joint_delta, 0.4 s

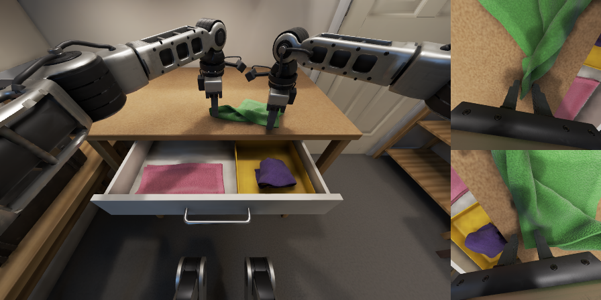R joints 97 30 -94 80 -85 90 -25, 519 -146 126, 1 0 -100, 97 -26 1, 32. L joints 93 2 -85 45 88 -95 -44, 572 36 136, 0 0 -100, -100 -6 0, 26. Torso joints 219. Base. Head 0 47. Camera 119 0 421, 68 0 -73, 0 -100 0

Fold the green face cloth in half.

R494483499452501502469468 L500499500497499500499480 B500500500
